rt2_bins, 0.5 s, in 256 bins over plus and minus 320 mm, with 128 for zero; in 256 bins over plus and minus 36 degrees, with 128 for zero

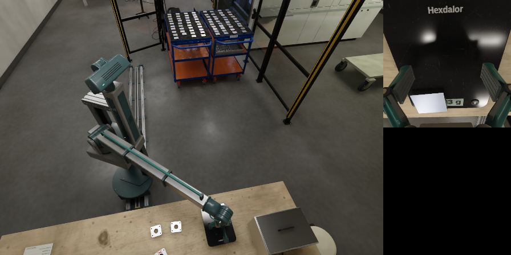R 315 955 38, 0 0 -100, 50 -87 0, 96. Base. Camera 599 883 1263, -59 -21 -78, -33 95 0

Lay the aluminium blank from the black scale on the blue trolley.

0 103 125 132 128 128 139 0 128 128 128
